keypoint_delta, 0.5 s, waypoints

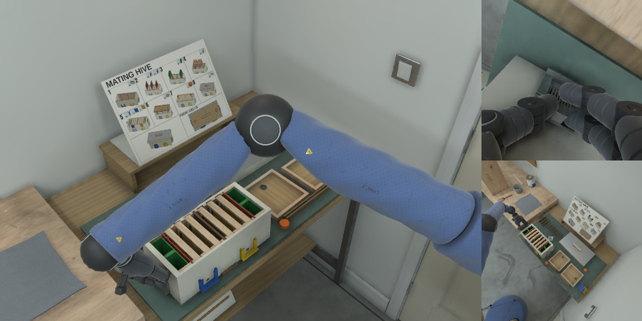R -244 1098 758, 26 92 30, -92 14 36, 3, tips 0 -15 176, 15 7 177, -15 13 179. Base. Camera 1189, -1 66 75, 100 1 0

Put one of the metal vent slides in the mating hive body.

R501503500506500498492502503t500496500i500505500m500504499 B500500500
